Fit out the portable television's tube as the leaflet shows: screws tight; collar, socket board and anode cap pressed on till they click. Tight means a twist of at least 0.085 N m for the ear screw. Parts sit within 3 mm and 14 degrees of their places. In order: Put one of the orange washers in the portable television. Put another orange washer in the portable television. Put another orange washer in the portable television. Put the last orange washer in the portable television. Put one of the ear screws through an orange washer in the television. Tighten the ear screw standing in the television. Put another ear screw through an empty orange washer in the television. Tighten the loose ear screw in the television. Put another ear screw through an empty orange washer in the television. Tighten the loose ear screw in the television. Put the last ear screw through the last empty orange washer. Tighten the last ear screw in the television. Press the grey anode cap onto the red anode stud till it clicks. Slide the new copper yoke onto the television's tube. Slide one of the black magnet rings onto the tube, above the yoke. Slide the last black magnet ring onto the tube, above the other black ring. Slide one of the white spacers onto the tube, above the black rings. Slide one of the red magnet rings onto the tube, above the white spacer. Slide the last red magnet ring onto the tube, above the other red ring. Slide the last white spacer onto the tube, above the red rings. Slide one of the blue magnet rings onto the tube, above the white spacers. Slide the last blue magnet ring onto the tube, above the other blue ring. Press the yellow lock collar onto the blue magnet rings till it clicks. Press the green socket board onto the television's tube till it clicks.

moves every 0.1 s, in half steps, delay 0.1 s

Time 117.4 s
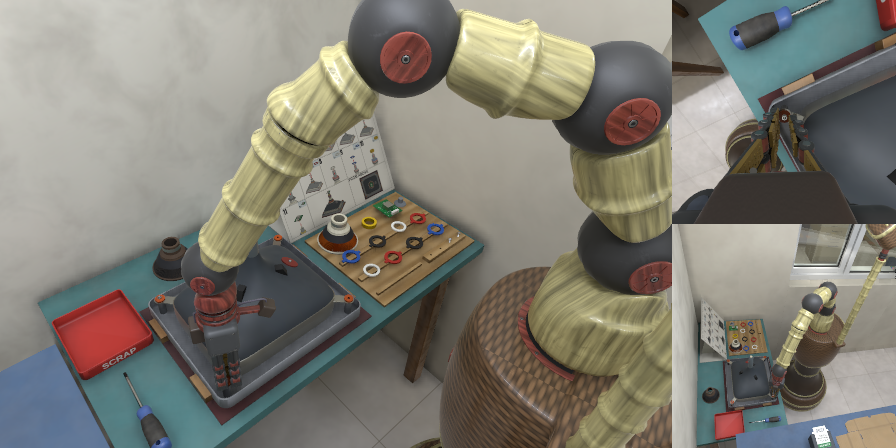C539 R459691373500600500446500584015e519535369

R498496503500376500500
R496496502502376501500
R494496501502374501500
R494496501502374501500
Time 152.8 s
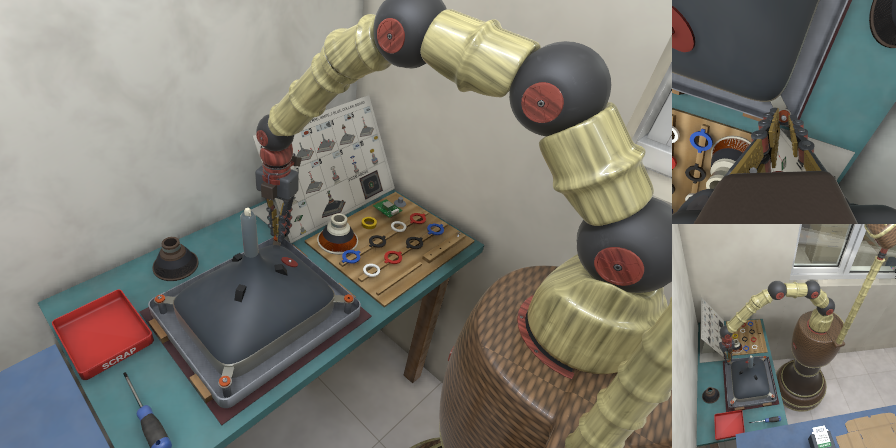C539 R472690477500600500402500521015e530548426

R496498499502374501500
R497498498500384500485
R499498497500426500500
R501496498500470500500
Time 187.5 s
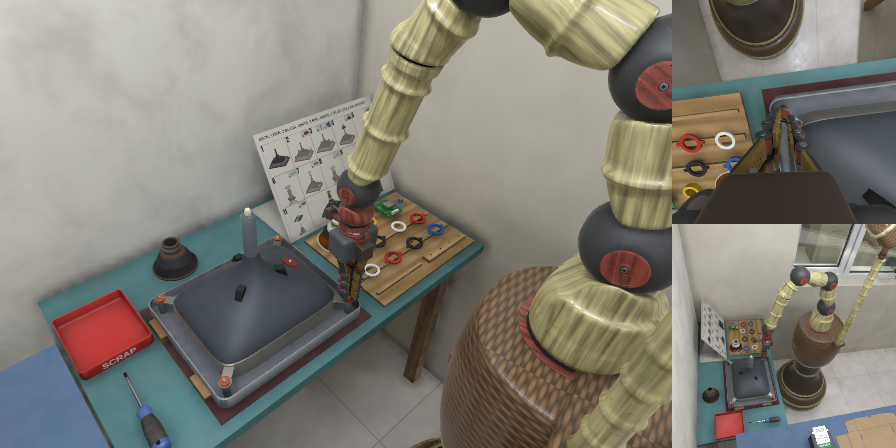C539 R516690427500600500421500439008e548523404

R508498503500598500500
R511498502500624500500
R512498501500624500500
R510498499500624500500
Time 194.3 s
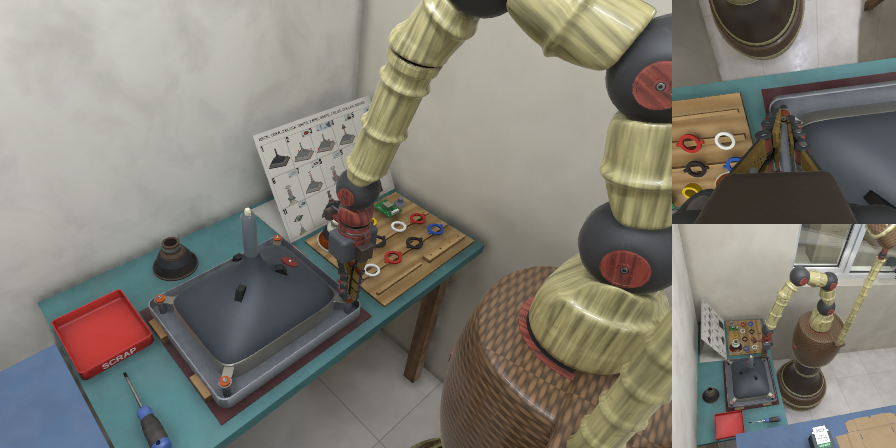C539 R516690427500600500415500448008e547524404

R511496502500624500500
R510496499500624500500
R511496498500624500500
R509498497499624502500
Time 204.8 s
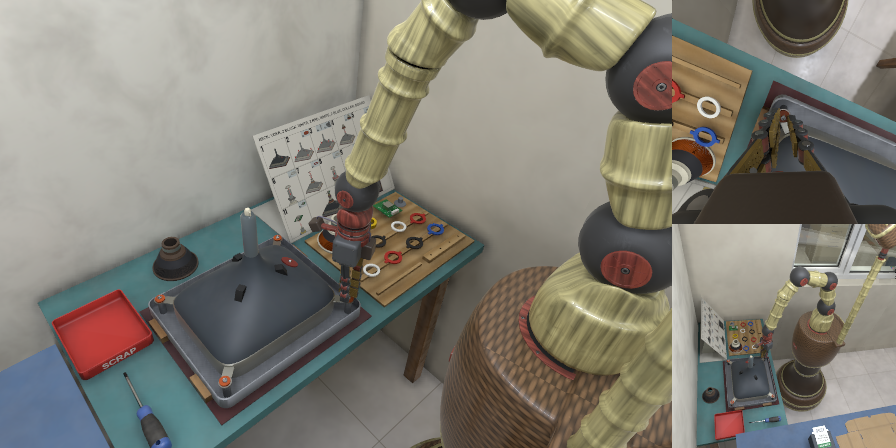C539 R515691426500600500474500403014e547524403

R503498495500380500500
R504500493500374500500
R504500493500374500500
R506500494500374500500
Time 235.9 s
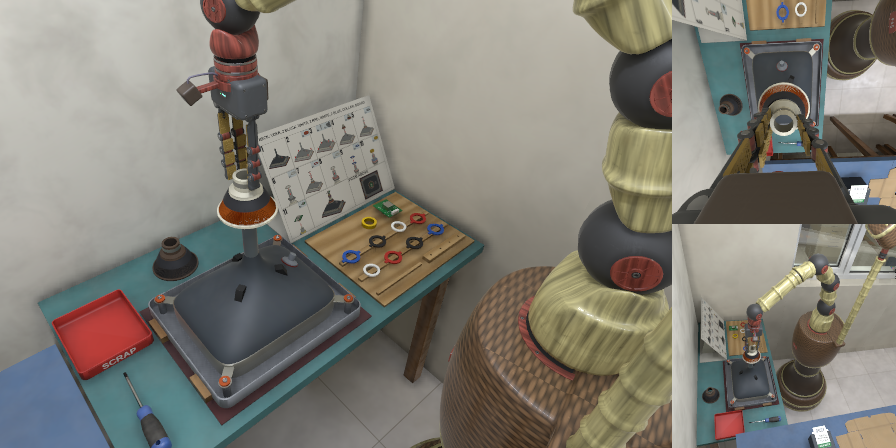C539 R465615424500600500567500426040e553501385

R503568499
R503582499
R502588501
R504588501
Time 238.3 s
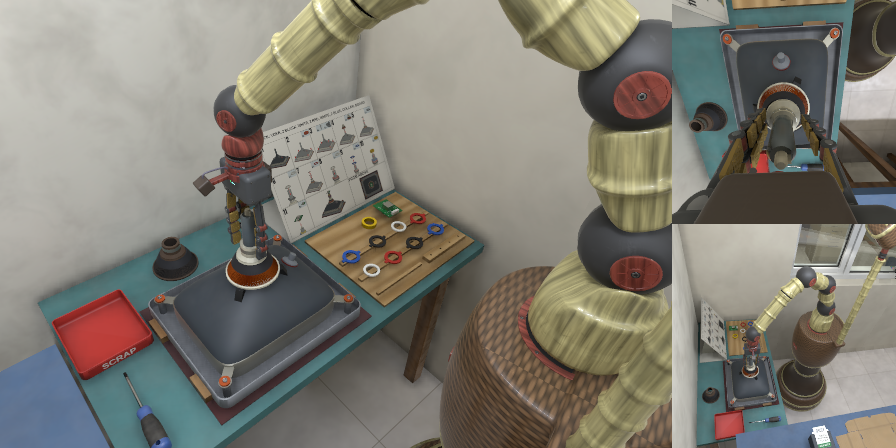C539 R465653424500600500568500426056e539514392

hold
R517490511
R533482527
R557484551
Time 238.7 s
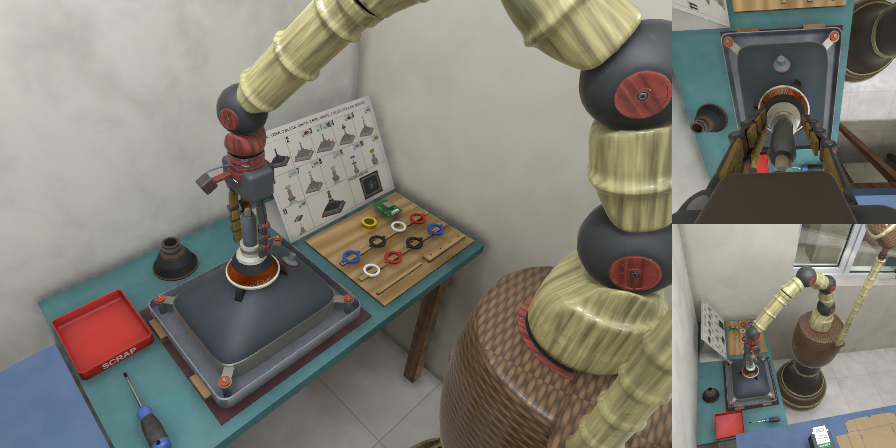C539 R468652426500600500568500426056e541513392

R577494569
R587510575
R585522574
R583534570501498498500
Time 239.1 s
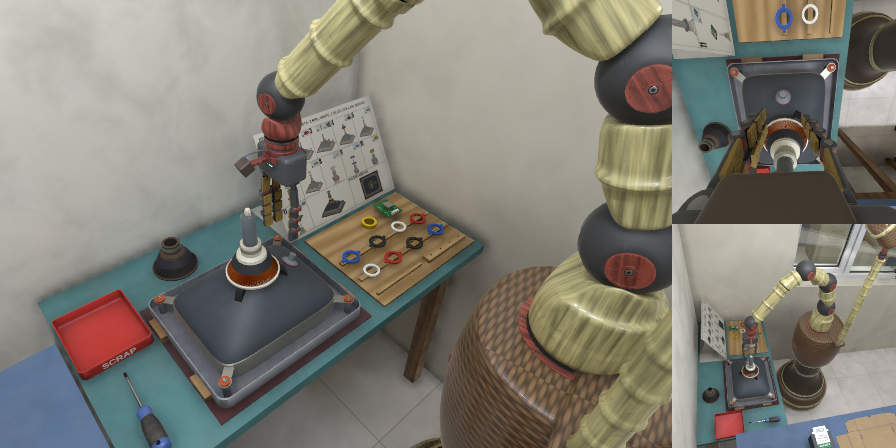C539 R484653441499600500568500426056e548511399

R581542569
R582546568501498498500
R582546568
R582546568503496499500
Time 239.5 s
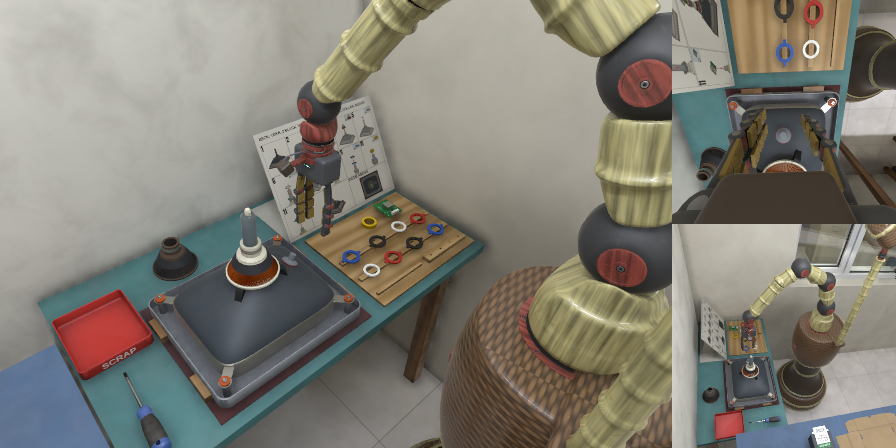C539 R502664456500600499569499427056e552514408

R582546568
R581546566
R581546566500498500500
R582546568
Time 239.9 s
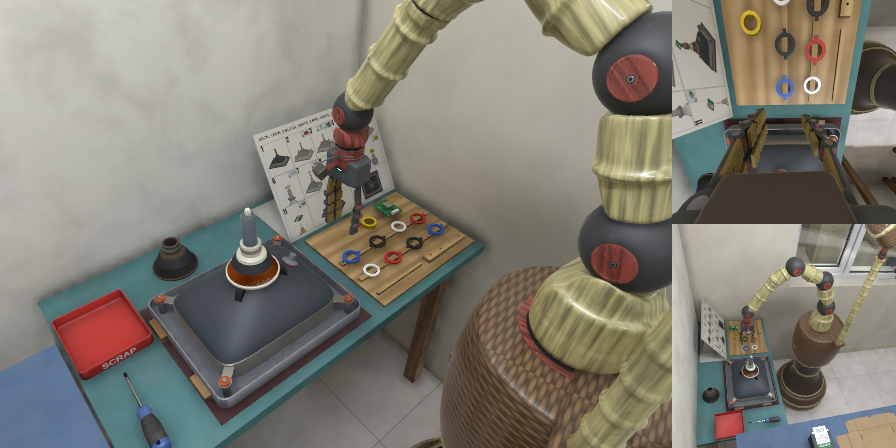C539 R517673468500600499570499429056e557520419

R581544569503498499500
R581548566503498499500
R576548563503498499500
R563552550503498499500
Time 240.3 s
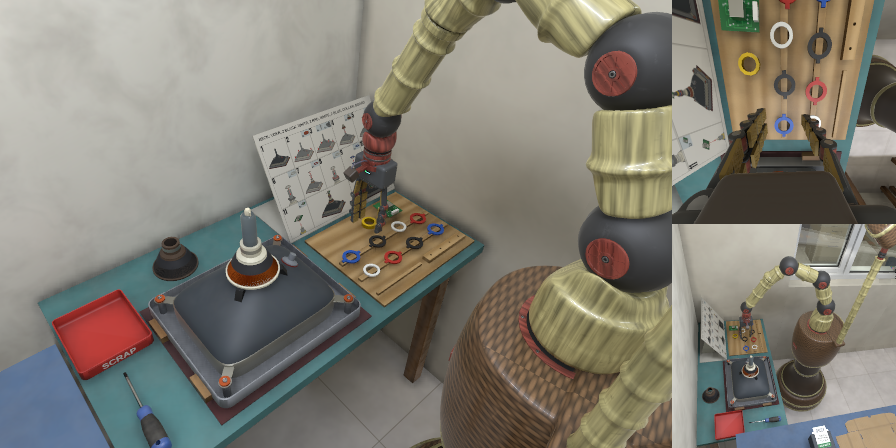C539 R533683482499600499571500430056e563527431

R544552535
R522544517
R507530504
R499514497
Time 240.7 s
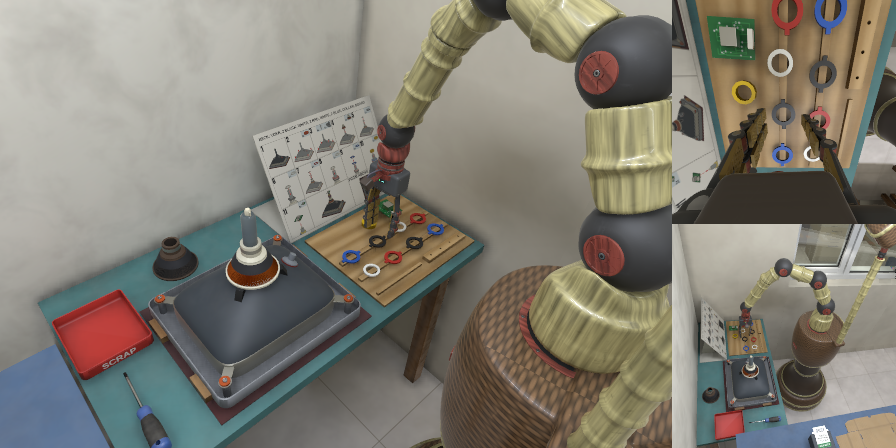C539 R539693487499600499571500430056e565534438

hold
hold
hold
hold
hold
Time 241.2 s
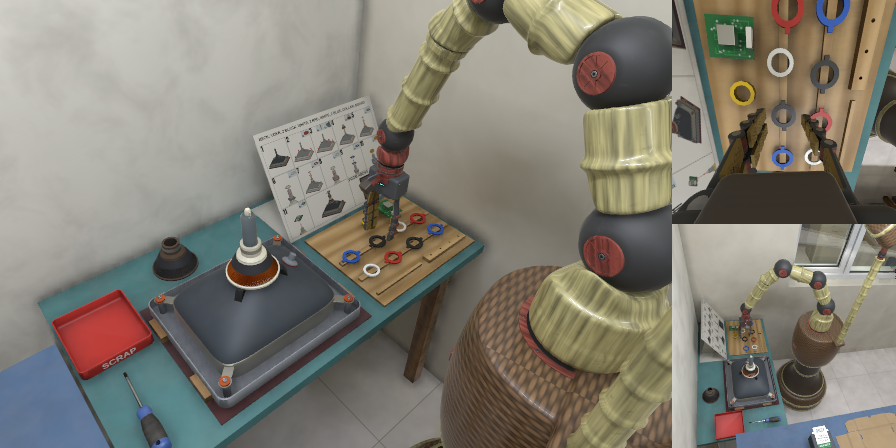C539 R539693487499600500571500430056e564534438

R498496496
R496496495
hold
hold
hold
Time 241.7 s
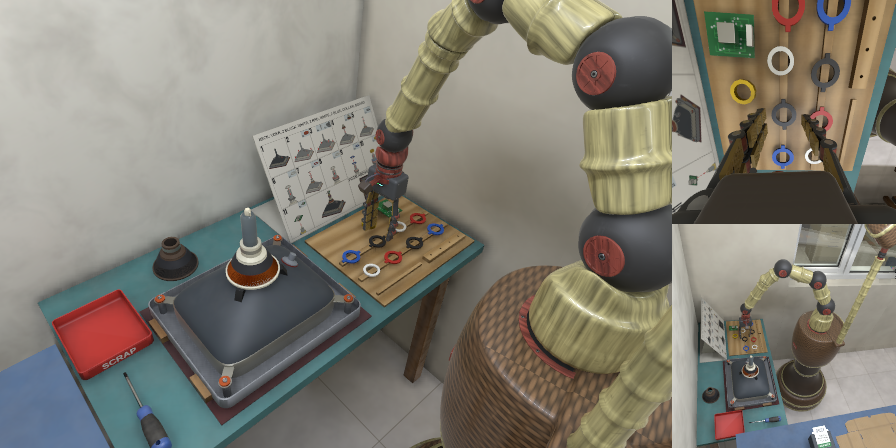C539 R538693486500600500571500430056e564534437

R501516498
R499534497
R499538494
R498526499
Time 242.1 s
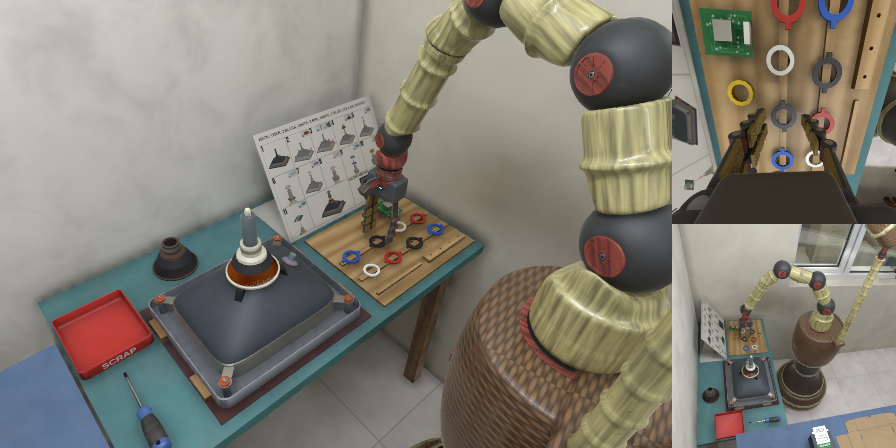C539 R538698486500600500571500430056e562538440

hold
R502502497
hold
R499496497500500500479
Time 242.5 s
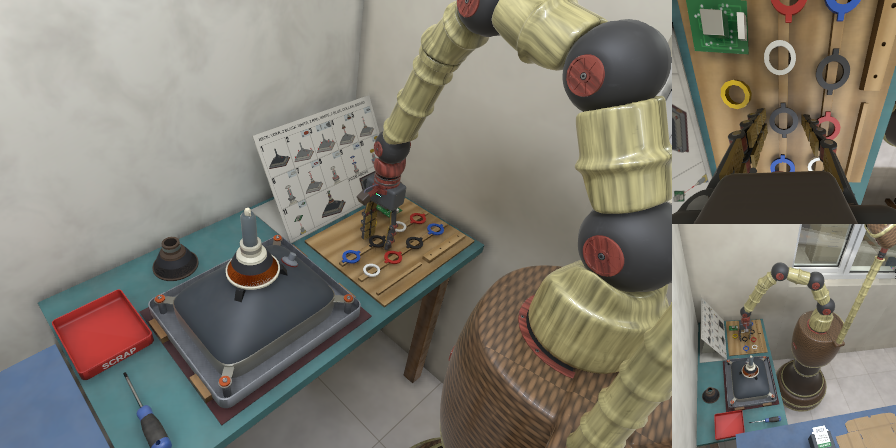C539 R538701486500600500571500430056e562540440

hold
hold
R501498498
hold
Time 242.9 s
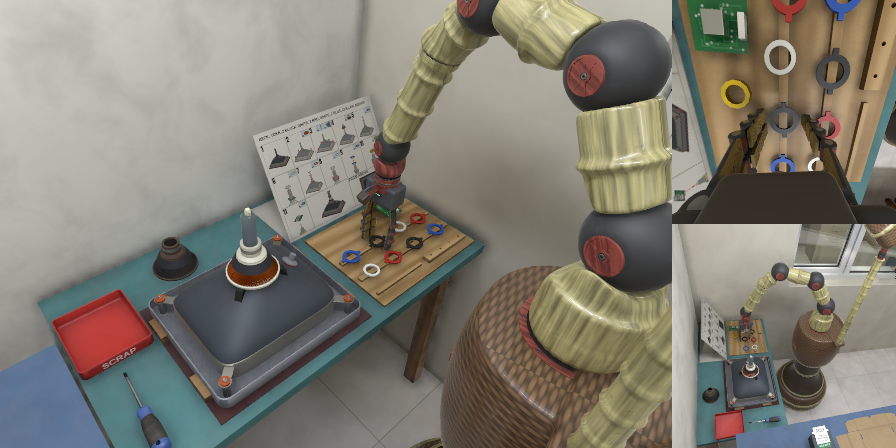C539 R538701486500600500571500430056e562540440

hold
hold
hold
hold
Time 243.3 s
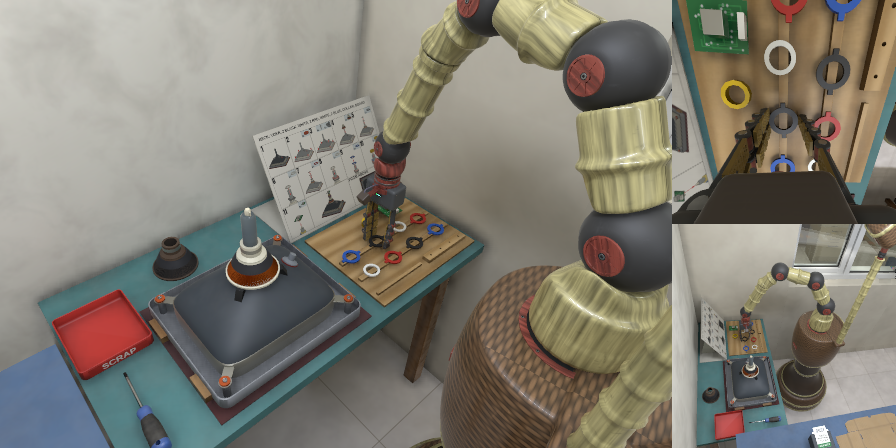C539 R538701486500600500571500430044e562540441

hold
hold
hold
R499476497
R496454492
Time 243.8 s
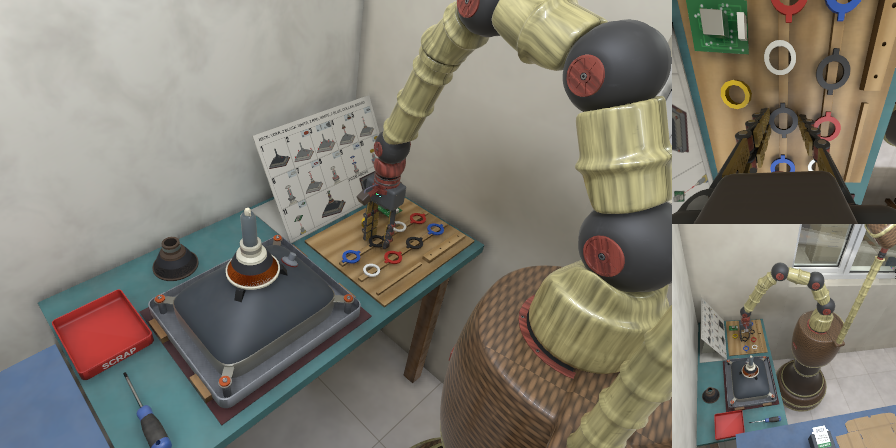C539 R538699486499600500571500430044e562539440

R478428478
R461418462
R444414450
R437420443
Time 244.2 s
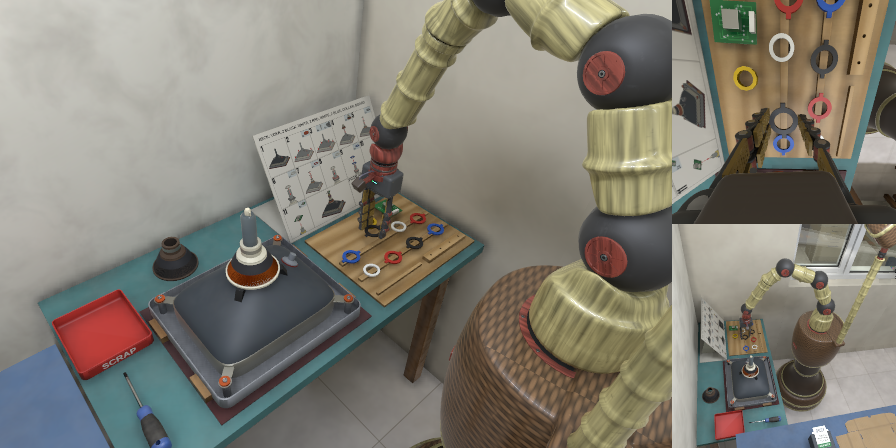C539 R529683479500600501571501430044e561527430

R434424441498502499500
R432424440
R434422441
R435422439
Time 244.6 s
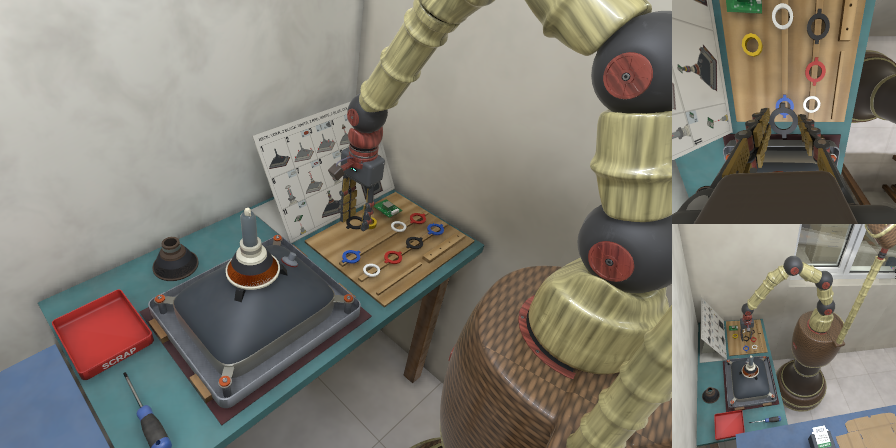C539 R516668467500600501571500429044e558517417

R434422441
R434424441497502501500
R434424441
R434422441
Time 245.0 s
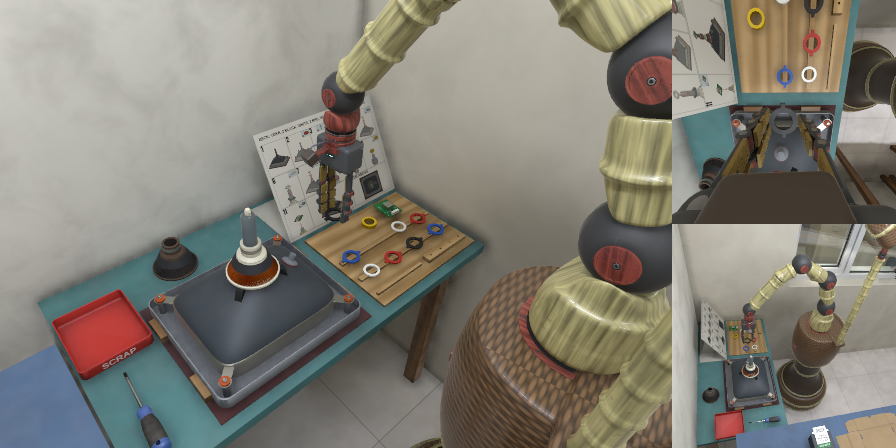C539 R504655457501600501570500429044e557510406

R435422442
R435422442
R435422442497502501500
R434424441
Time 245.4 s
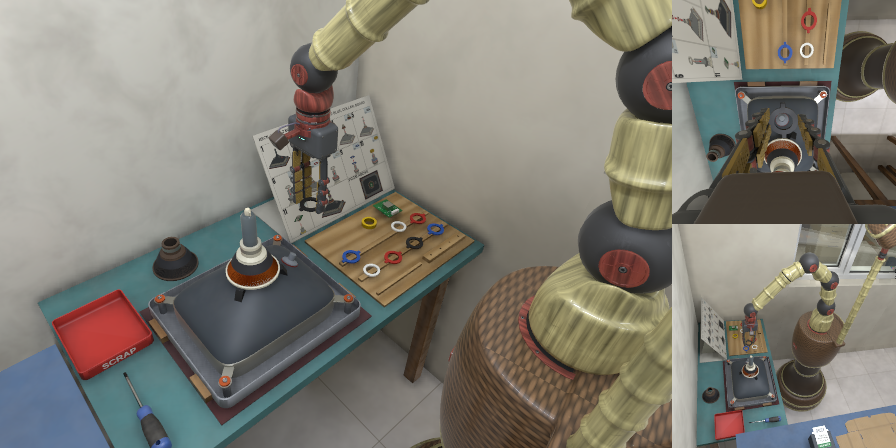C539 R490639445501600501570500428044e557504396

R434426441
R432428440
R432434437499502502500
R429446437
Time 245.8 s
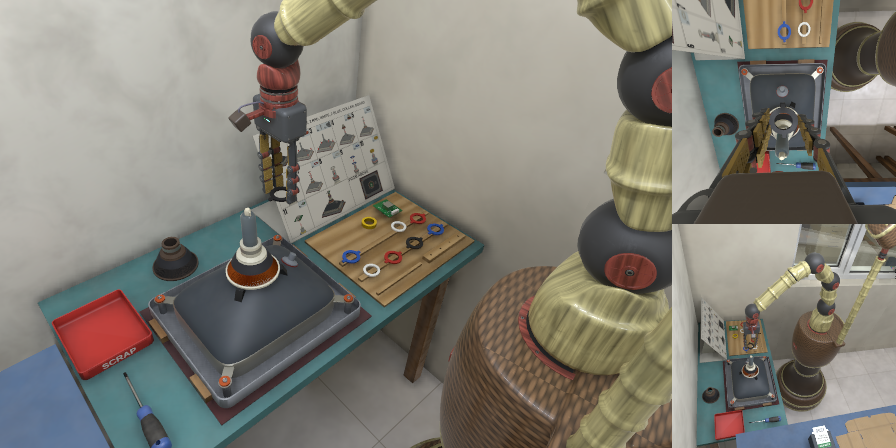C539 R476625433501600501569500428044e556501389

R437476443
R450504456
R474522475
R493522493
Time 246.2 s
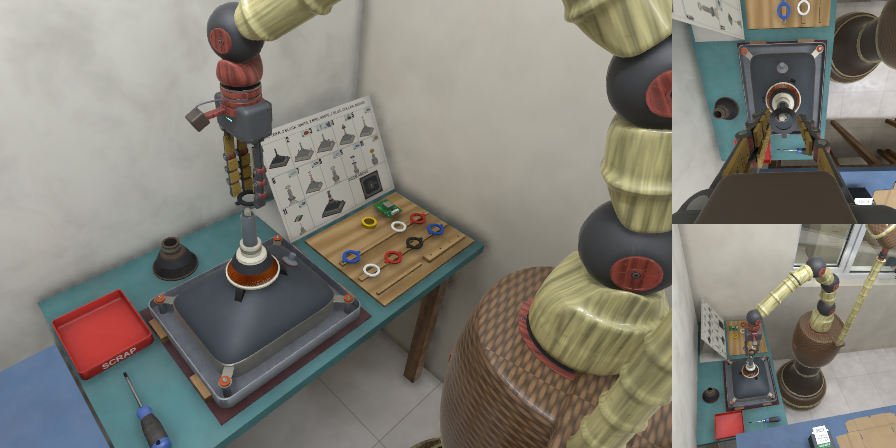C539 R464625424501600500569500427044e550504387

R504512501
hold
R503496499
hold
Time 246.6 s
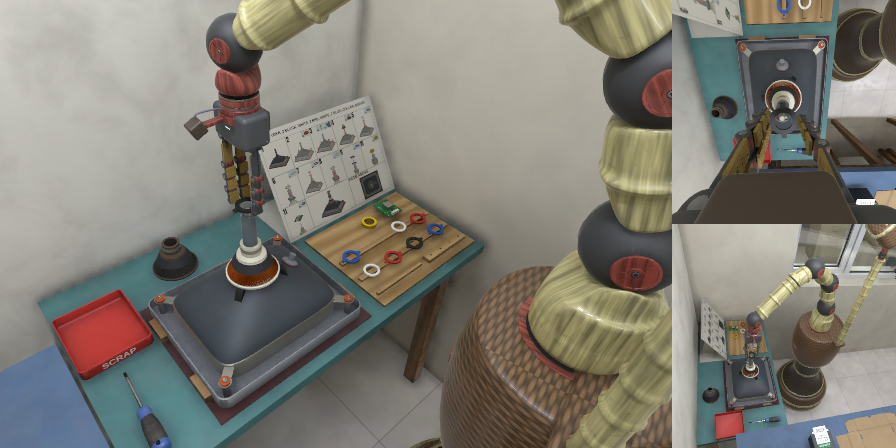C539 R465626424500600500569500427044e549504387

hold
hold
R505496503
hold
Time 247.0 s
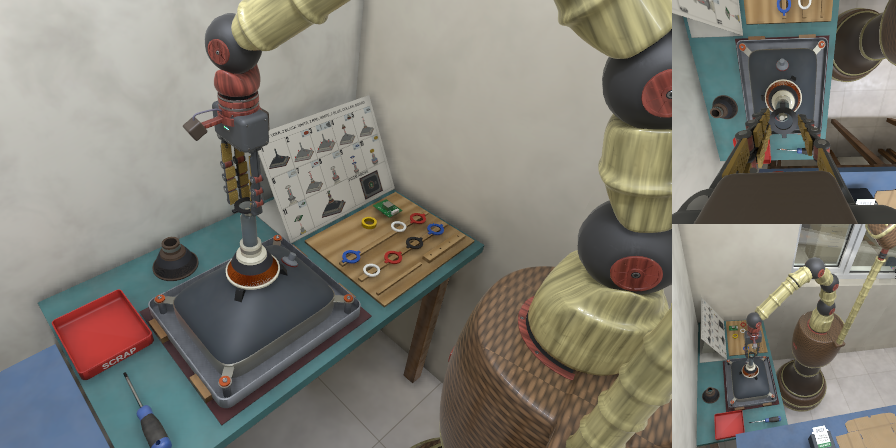C539 R465626424500600500569500427044e549504387

R505496503
hold
hold
hold
R503512499500502500500
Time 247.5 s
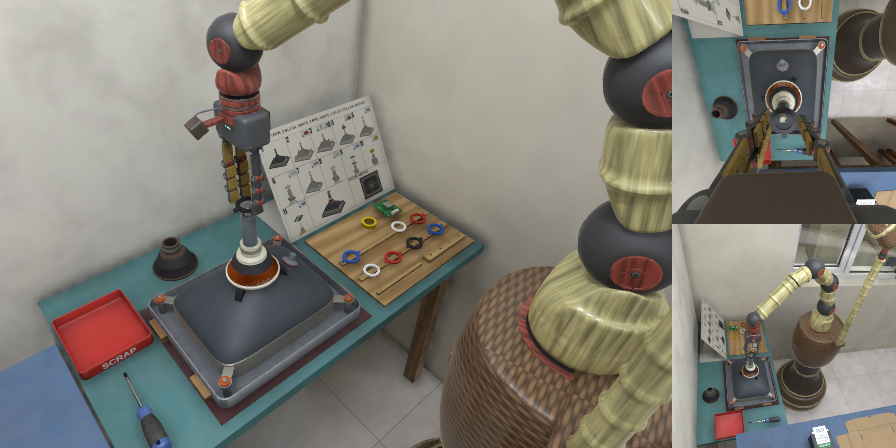C539 R465626424500600500569500427044e549504387

R501526498
R500540500500502500500
R500544500
R504558501
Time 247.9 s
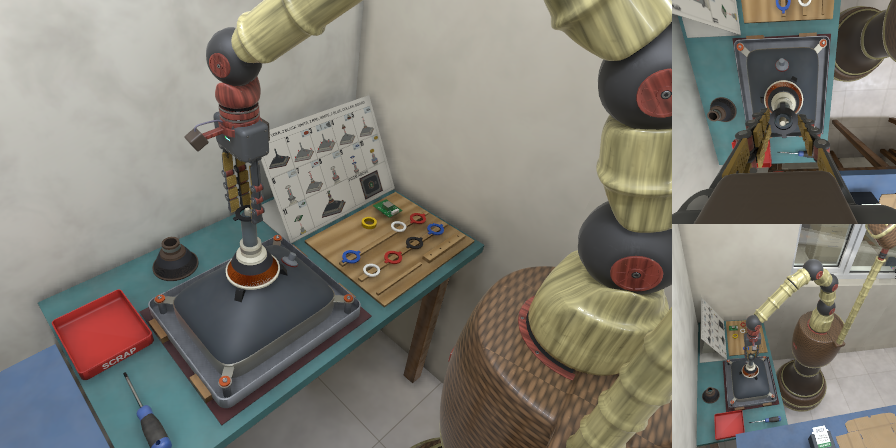C539 R465635424500600500568500426044e546507388

R506568499
R504560501
R503544499
R503528499
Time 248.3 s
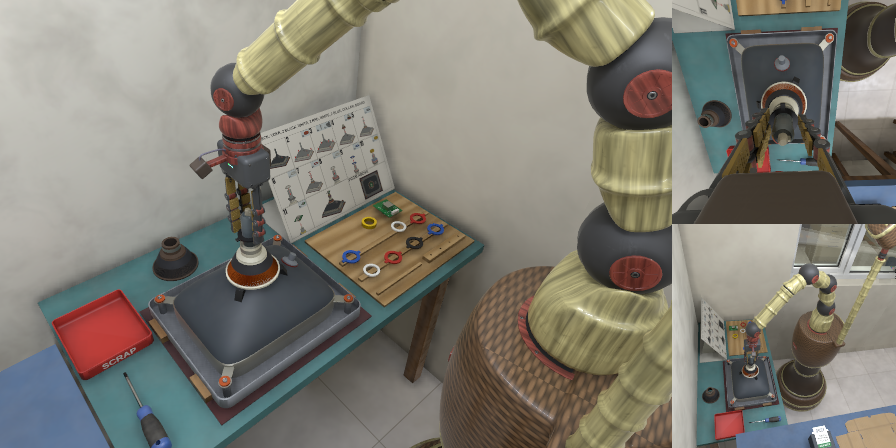C539 R465646424501600500568500426044e541512390

R503518499499500502510
R503506499499500502509
R504500501
hold
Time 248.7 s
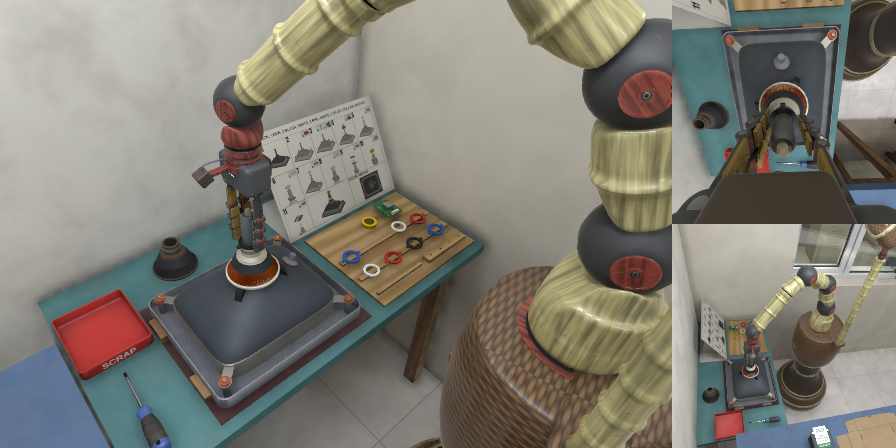C539 R465649424500600500568500426044e540513391

hold
hold
hold
hold
R514488512
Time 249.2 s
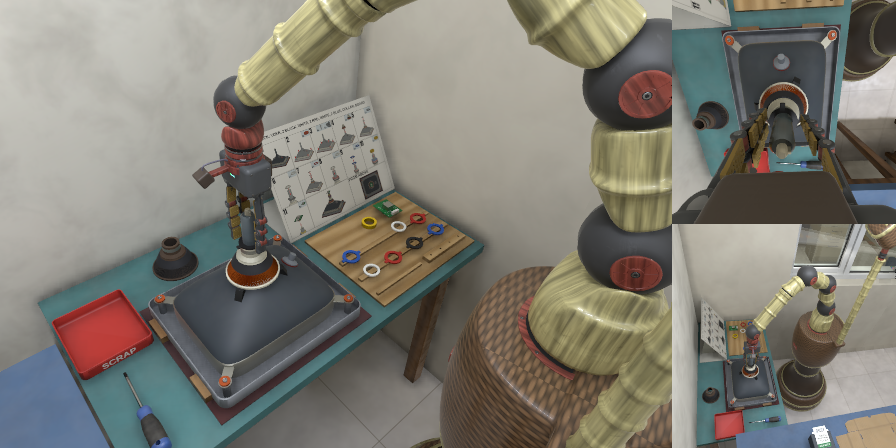C539 R465649424500600500568500426053e540513391

R531482526
R557484548
R577496564
R586508573
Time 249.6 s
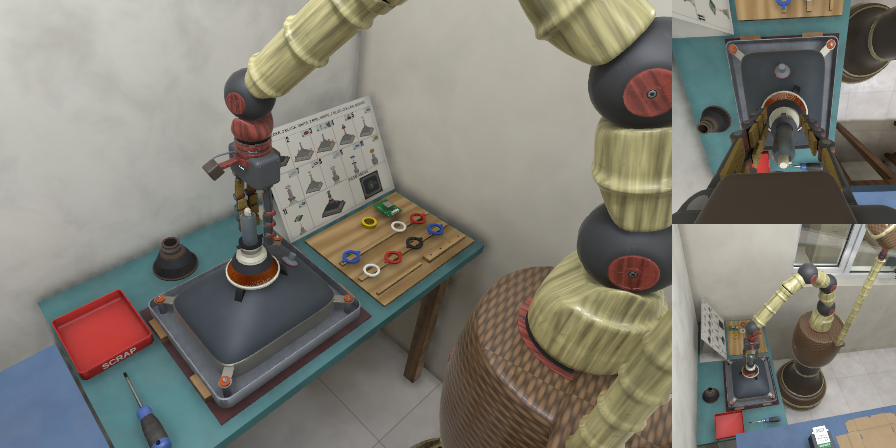C539 R472647431500600500568500426053e546510394

R588518569
R590526560
R591534554
R593540551
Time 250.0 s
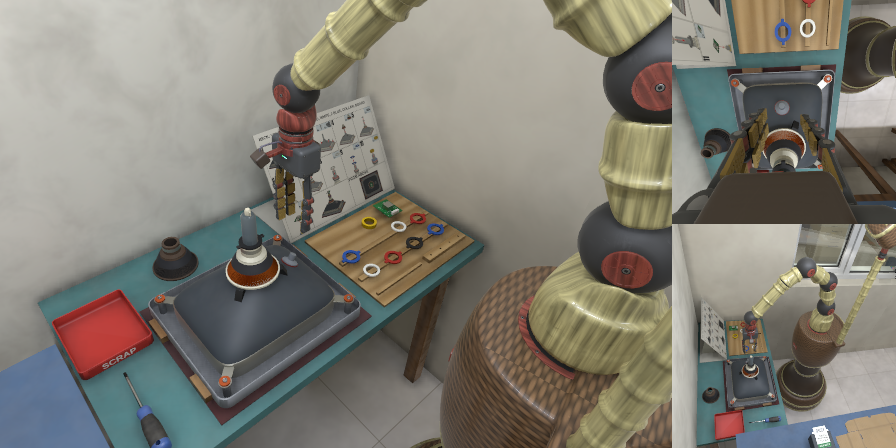C539 R493653445499600499568500426053e553510401

R591538554503502499500
R592540553
R592540553
R592540553
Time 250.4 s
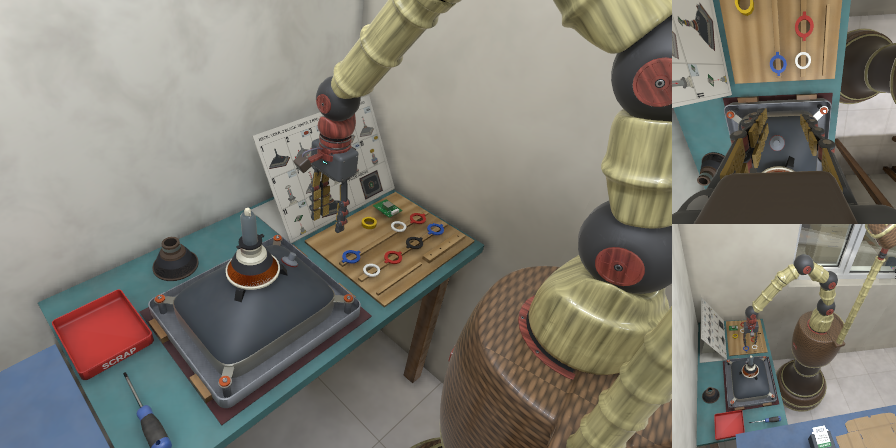C539 R511662456499600499567500426053e559511408

R591540554
R592540553
R593542551
R591540552
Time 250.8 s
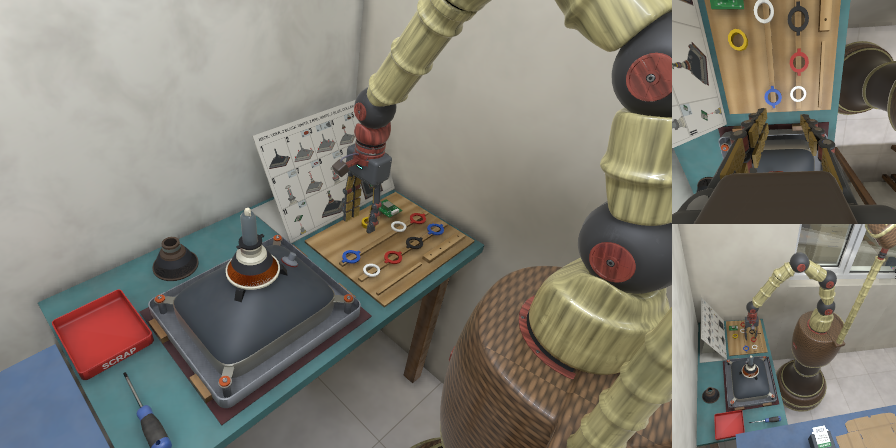C539 R527669466499600499567500426053e565515417

R591540552
R591540552
R591540552
R591540552502500497500
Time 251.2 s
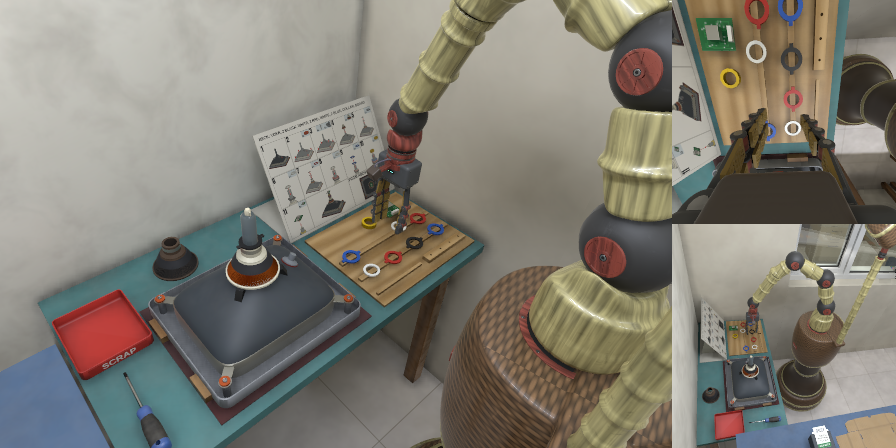C539 R546678476499600499567500426053e573521428

R587542549
R568546539
R547548527
R523542513
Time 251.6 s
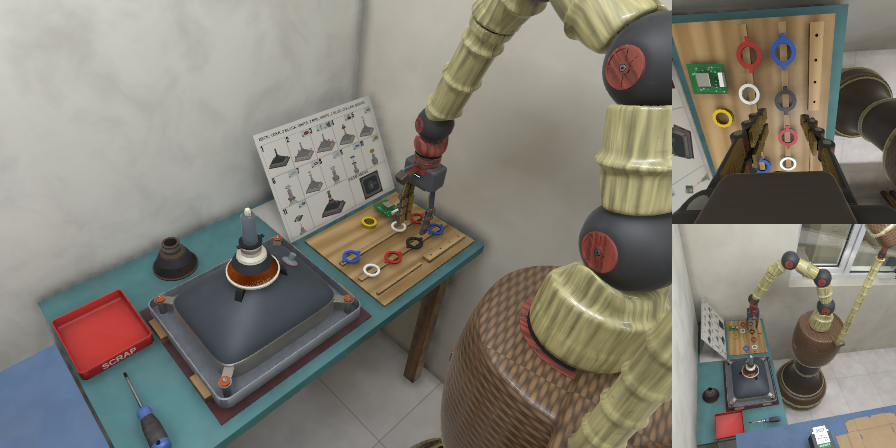C539 R562688485499600499567500426053e579528437

R508530503
R499512497
hold
R500496500
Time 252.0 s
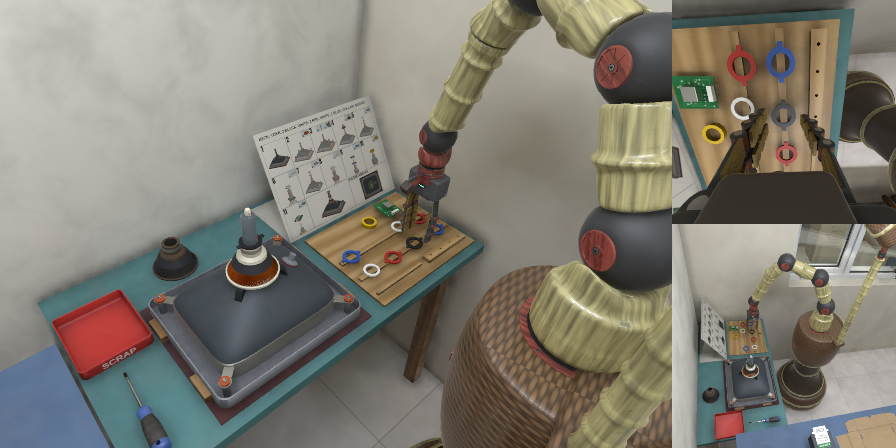C539 R564693487500600500567500426053e578531439

hold
hold
hold
R498496496
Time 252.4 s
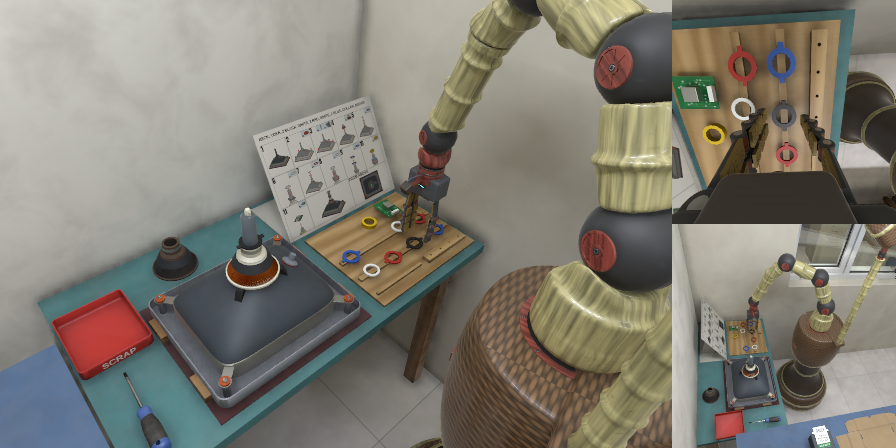C539 R564694487500600500567500426053e578531439

hold
R498496496
hold
hold
hold
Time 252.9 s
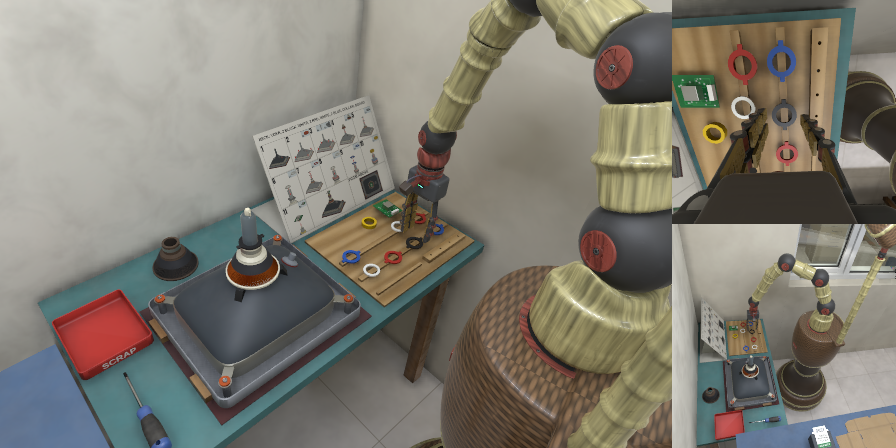C539 R563694486500600500567500426053e578531439

R499514497
R501532496
R499538494
R501526496
R499512497
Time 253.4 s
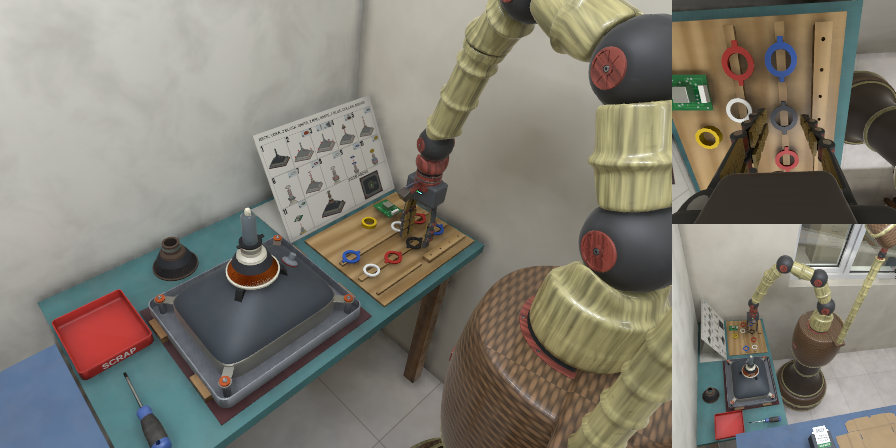C539 R563700486500600499567499426053e577536442

R502502497
hold
R501496498502500501482
hold
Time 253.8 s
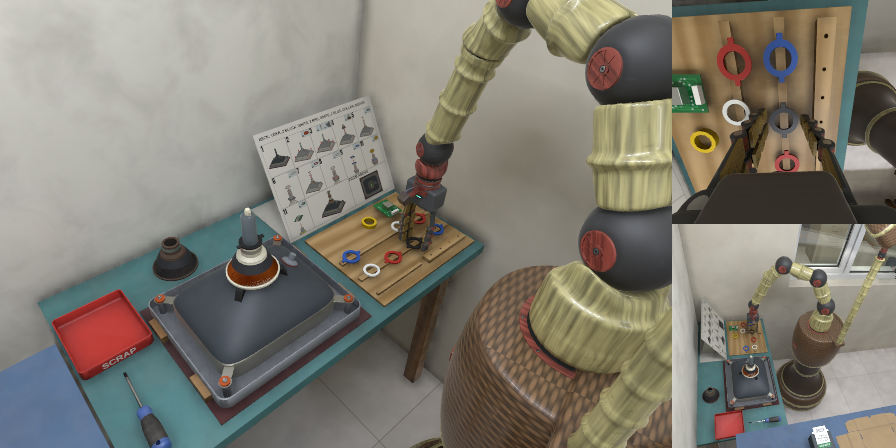C539 R563701486500600500567500426053e577537443

R499496497500500500500
hold
hold
hold
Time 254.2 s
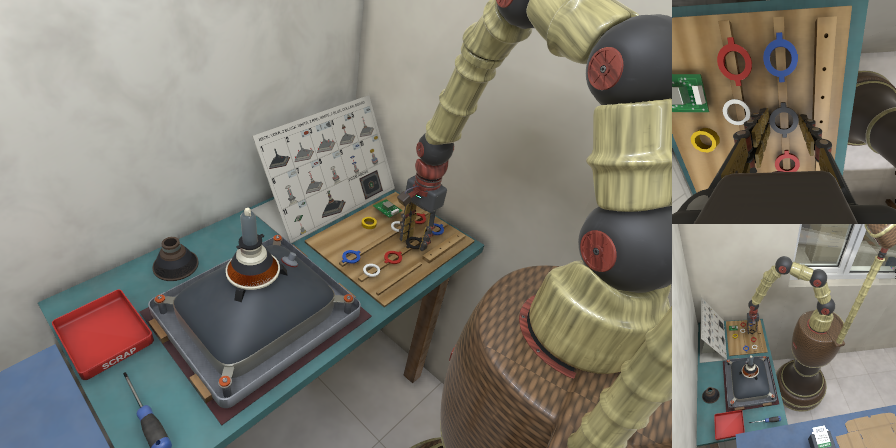C539 R563701486500600500567500426045e577537443

hold
hold
hold
hold
R499476497
